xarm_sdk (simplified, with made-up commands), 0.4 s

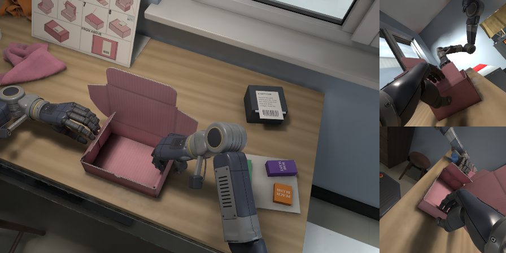R 456 -86 85, 1 2 -100, -5 100 2, 23, tips 15 28 124, 21 66 125, 4 66 125, -12 66 122, -28 69 110. L 445 161 86, 4 -81 -59, -3 59 -81, 52, tips 15 -13 125, 21 -80 125, 4 -80 125, -12 -81 122, -27 -83 109. Base. Camera 122 -223 807, 55 16 -82, 38 -92 8
right.set_servo_cartesian([455.9, -85.9, 85.2, 178.9, 0.7, -177.2])
right.set_gripper_position(206)
right.move_thumb(14.7, 27.8, 123.8)
right.move_index(21.0, 66.1, 124.8)
right.move_middle(3.9, 66.0, 124.8)
right.move_ring(-12.3, 66.5, 121.6)
right.move_little(-27.7, 69.2, 109.6)
left.set_servo_cartesian([445.3, 160.6, 86.1, -126.0, 0.0, -177.3])
left.set_gripper_position(458)
left.move_thumb(15.2, -13.3, 124.5)
left.move_index(21.1, -79.6, 125.3)
left.move_middle(3.9, -80.4, 125.2)
left.move_ring(-12.1, -81.3, 121.5)
left.move_little(-27.4, -82.7, 109.2)
base.move(0.0, 0.0, 0.0)

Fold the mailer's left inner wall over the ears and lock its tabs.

right.set_servo_cartesian([456.0, -85.6, 73.9, 179.9, 0.0, -177.1])
right.set_gripper_position(301)
right.move_thumb(14.8, 27.7, 123.8)
right.move_index(21.0, 66.2, 125.8)
right.move_middle(2.1, 86.5, 130.9)
right.move_ring(-12.3, 66.8, 121.7)
right.move_little(-27.6, 69.2, 109.6)
left.set_servo_cartesian([447.0, 139.6, 83.4, -138.1, -0.1, -177.3])
left.set_gripper_position(470)
left.move_thumb(15.3, -12.8, 124.5)
left.move_index(21.2, -81.4, 125.4)
left.move_middle(3.9, -80.8, 125.3)
left.move_ring(-12.2, -81.5, 121.5)
left.move_little(-27.4, -83.3, 108.7)
base.move(0.3, -0.2, 0.0)
